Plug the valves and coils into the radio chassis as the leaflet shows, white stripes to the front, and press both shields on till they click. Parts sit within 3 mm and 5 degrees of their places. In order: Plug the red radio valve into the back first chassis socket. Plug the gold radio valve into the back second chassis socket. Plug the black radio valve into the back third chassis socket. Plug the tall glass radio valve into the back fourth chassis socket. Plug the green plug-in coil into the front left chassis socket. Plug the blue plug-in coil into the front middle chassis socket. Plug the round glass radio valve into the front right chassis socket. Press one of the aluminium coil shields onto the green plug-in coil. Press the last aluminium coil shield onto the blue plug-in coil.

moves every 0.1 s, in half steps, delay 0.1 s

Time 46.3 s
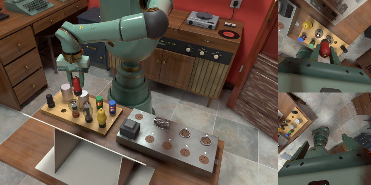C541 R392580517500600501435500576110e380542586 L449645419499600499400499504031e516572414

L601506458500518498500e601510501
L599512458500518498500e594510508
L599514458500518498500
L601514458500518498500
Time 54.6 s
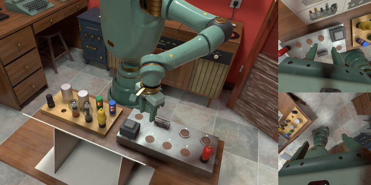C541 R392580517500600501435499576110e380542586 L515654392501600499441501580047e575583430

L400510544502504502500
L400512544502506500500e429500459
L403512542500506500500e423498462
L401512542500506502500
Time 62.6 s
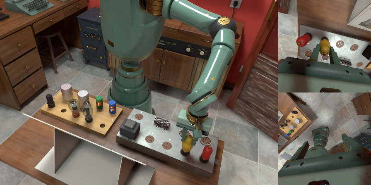C541 R392581517500600501435500576110e380543586 L557668374502600499408502538031e581584435

hold
L500502500
hold
L500500500
hold
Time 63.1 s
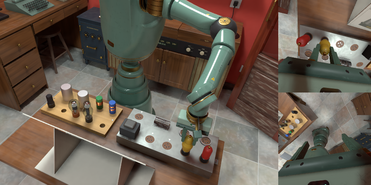C541 R392580517500600501435499576110e380542586 L557668374502600499408502538031e581584435

hold
hold
L500500500500500500516
hold
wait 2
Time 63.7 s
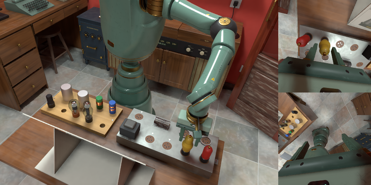C541 R392580517500600501435499576110e380542586 L557668374502600499408502538047e581584435

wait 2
L500486502
L497468504502500502500
L491446507
L482434510500498500500
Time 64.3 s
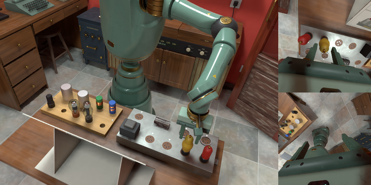C541 R392580517500600501435499576110e380542586 L556662375501600499408501538047e583584437

L465436515500496500500
L450446523
L431460530502496500500
L414470536502494500500
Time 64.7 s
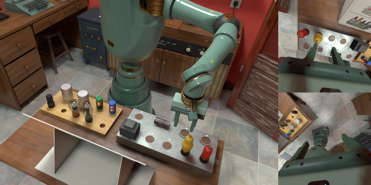C541 R392580517500600501435499576110e380542586 L548651378501600499407501536047e585583439

L403484540502492500500
L398494543500492500500
L396504545500494500500
L396508543502494502500
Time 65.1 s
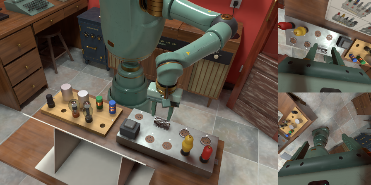C541 R392580517500600501435499576110e380542586 L524648388502600498405502531047e579582433

L398512543502492502500
L398512543502492502500
L398512543502494502500
L396512545500494502500e430502457
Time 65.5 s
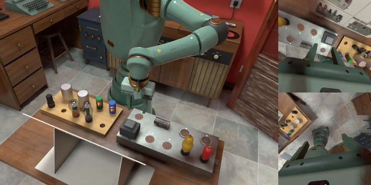C541 R392580517500600501435499576110e380542586 L502651397501600500403501525047e567583424

L400514544500494500500
L401512542500494502500
L400514546502492502500
L398512545502492502500
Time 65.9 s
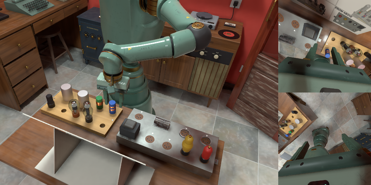C541 R392580517500600501435499576110e380542586 L483654405501600499402501521047e554583418

L396512543500494502500
L399512542500494502500
L400512544500494502500
L400512544500494502500e397502501
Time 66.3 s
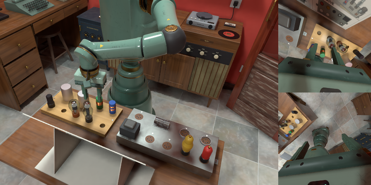C541 R392580517500600501435499576110e380542586 L460657415500600500401500515047e532585413

L400512544500492502500
L398512543500492502500
L399514542500494502500
L399516542500494502500
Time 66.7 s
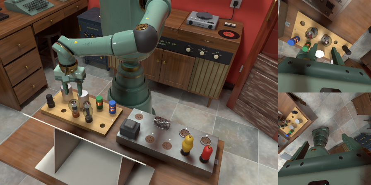C541 R392580517500600501435499576110e380542586 L438660424500600500400500510047e509586415

L401518542500494502500
L403522542500494502500
L407530539500494502500
L418536532500494502500
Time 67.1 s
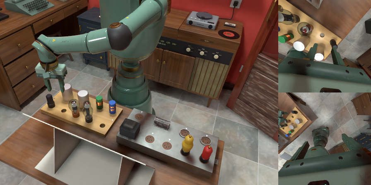C541 R392580517500600501435499576110e380542586 L414666434501600500400501504047e482592427

L448536521
L476530509499498504500
L494516501
L500504498
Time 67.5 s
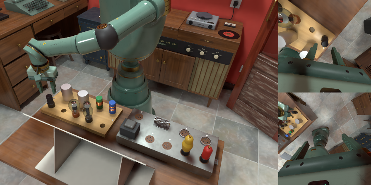C541 R392580517500600501435499576110e380542586 L407672437500600500400500502047e476596434

hold
hold
L502510498
L502520498
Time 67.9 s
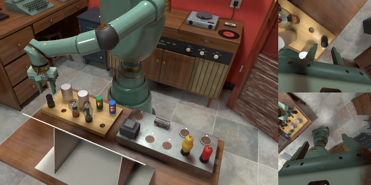C541 R392580517500600501435499576110e380542586 L407673437499600500400499502047e476597434

L500534498
L500544498498500498500
L502540498
L500526498
